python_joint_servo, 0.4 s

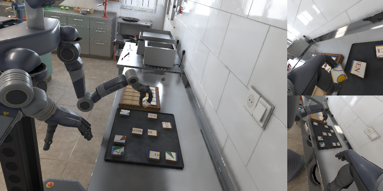R joints 102 61 -37 127 112 -114 -17, 243 -318 274, 0 0 -100, 74 67 0, 96, tips 15 -12 123, 21 106 124, 4 106 125, -13 107 122, -28 104 102. L joints 9 20 -2 102 -24 -88 33, 504 333 73, 5 5 -100, -69 -72 -7, 51, tips 15 -13 124, 23 -79 125, 7 -79 125, -10 -42 56, -22 -42 51. Torso joints 591. Base. Camera 434 -831 715, 4 89 -45, 99 2 12
right.servo_j([1.777, 1.060, -0.645, 2.211, 1.959, -1.992, -0.292])
right.gripper.move(0.096)
right.move_thumb(0.015, -0.012, 0.123)
right.move_index(0.021, 0.106, 0.124)
right.move_middle(0.004, 0.106, 0.125)
right.move_ring(-0.013, 0.107, 0.122)
right.move_little(-0.028, 0.104, 0.102)
left.servo_j([0.158, 0.341, -0.035, 1.783, -0.417, -1.536, 0.576])
left.gripper.move(0.051)
left.move_thumb(0.015, -0.013, 0.124)
left.move_index(0.023, -0.079, 0.125)
left.move_middle(0.007, -0.079, 0.125)
left.move_ring(-0.010, -0.042, 0.056)
left.move_little(-0.022, -0.042, 0.051)
torso.move(0.591)
base.move(0.000, 0.000, 0.000)

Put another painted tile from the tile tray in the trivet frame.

left.servo_j([0.427, 0.338, 0.101, 1.775, -0.065, -1.362, 0.030])
left.gripper.move(0.036)
left.move_thumb(0.016, -0.028, 0.122)
left.move_index(0.023, -0.072, 0.124)
left.move_middle(0.007, -0.071, 0.124)
left.move_ring(-0.011, -0.042, 0.056)
